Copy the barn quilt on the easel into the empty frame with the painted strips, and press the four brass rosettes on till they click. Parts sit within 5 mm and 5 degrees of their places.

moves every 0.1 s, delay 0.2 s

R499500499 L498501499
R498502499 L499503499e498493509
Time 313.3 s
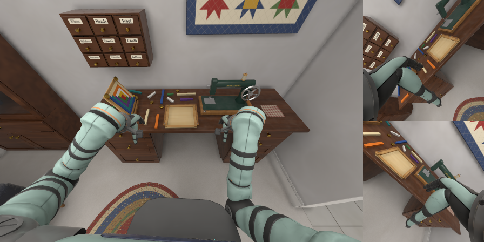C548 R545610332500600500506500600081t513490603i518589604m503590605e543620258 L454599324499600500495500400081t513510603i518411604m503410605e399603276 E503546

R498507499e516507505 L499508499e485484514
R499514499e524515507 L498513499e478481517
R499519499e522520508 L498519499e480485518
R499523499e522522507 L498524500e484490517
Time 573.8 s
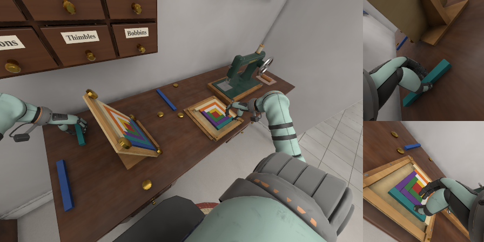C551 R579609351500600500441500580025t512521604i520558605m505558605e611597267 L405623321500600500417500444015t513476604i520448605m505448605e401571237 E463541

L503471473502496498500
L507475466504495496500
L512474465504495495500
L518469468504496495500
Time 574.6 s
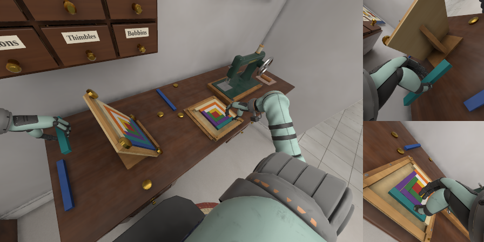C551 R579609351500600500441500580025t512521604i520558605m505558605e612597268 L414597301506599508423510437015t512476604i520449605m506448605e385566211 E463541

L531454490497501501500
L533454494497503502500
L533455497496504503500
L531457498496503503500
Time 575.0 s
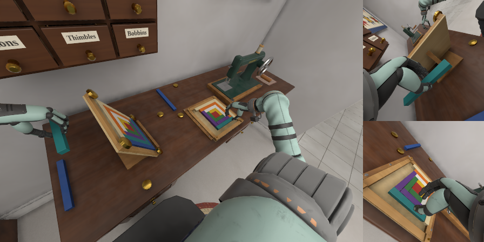C551 R579609351500600500441500580025t512521604i520558605m505558605e611597268 L426577295505600506423508436015t512476604i520449605m506448605e382553211 E463541

L526463496498502502500
L521471493499502501500
L514480493
L507489495
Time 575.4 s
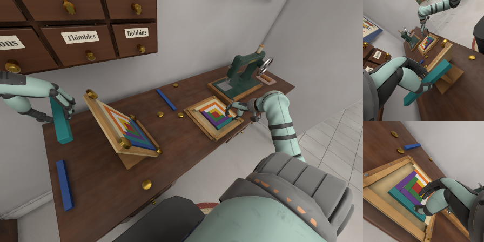C551 R579609351500600500441500580025t512521604i520558605m505558605e611597268 L439559294500600501420501440015t513476604i520449605m506448605e385539220 E463541

L503495497500500500500
hold
Lt503483495i499508498
hold
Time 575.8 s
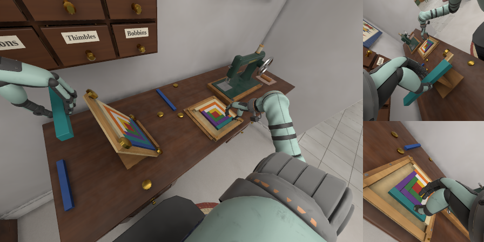C551 R579609351500600500441500580025t512521604i520558605m505558605e611597268 L443553292500600500420500440015t513476604i520449605m506448605e387534222 E463541

hold
hold
L499500497
L498500497t502485495i498508497m499507497
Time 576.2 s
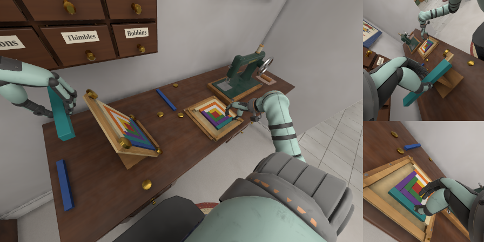C551 R579609351500600500441500580025t512521604i520558605m505558605e611597268 L444553292500600500420500440014t513475604i521448606m506448605e387534222 E463541

Lt502486495
hold
Lt502484495
Lm500508497
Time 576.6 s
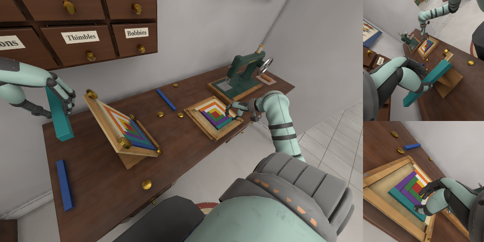C551 R579609351500600500441500580025t512521604i520558605m505558605e611597268 L443553292500600500420500440015t514476604i520448605m505448605e387534221 E463541

B500499500
B499494500
B498486500
B496477500
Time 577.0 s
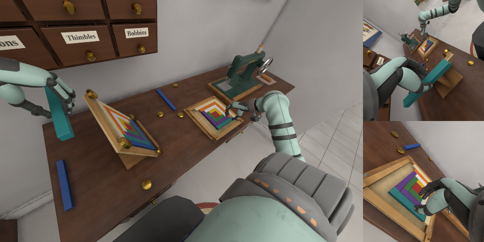C551 R579609351500600500441500580025t512521604i520558605m505558605e611597268 L443553292500600500420500440015t514476604i520448605m506449605e387534221 E463541

B495469500
B494462501
B493456501
B492450500
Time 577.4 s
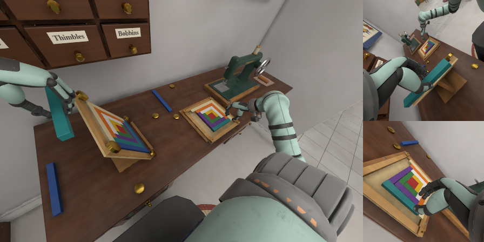C551 R579609351500600500441500580025t512521604i520558605m505558605e612597268 L443553292500600500420500440015t514476604i520448605m506449605e388534222 E463541

B491444500
B490440500
L503500499 B489436500
B489434500
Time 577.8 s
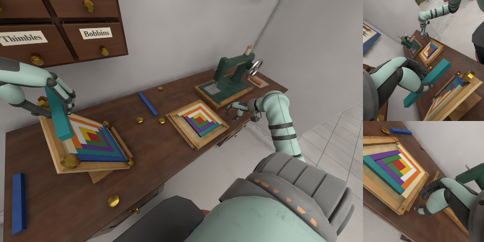C551 R579609351500600500441500580025t512521604i520558605m505558605e612597268 L443553292500600500420500440015t514476604i520448605m506449605e387534222 E463541

B489433501
Lt501483495 B489433501
B489433500
B489435501
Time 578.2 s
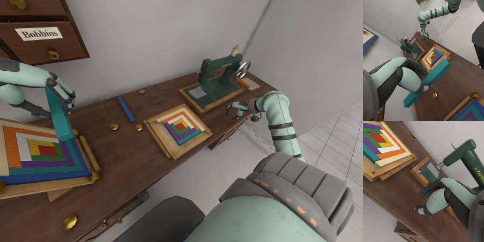C551 R579609351500600500441500580025t512521604i520558605m505558605e614597270 L443553292500600500420500440015t514476604i520448605m506449605e390534223 E463541

B489438502
B489442501
B491447500
B493453500
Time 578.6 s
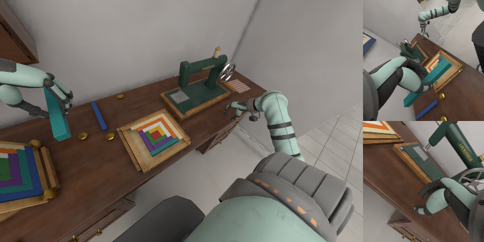C551 R576610351499600500441500580025t512521604i520558605m505558605e607597268 L441553292499600500420499440014t513476604i520448605m506449606e382535220 E463541

B494458500
B495465500
B496473500
B497481500
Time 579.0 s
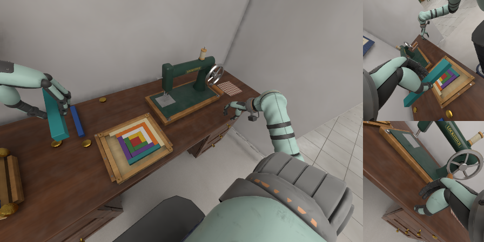C551 R575610352500600500441500580025t512521604i520558605m505558605e608597269 L440553292500600500420500440014t513476604i520448605m506449606e382536220 E463541

B498490501
hold
hold
hold
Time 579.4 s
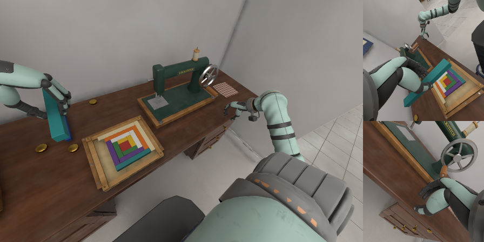C551 R576610351500600500441500580025t512521604i520558605m505558605e608597268 L440553292500600500420500440014t513476604i520448605m506449606e383535219 E463541

hold
hold
Lt500484495m499507497
hold
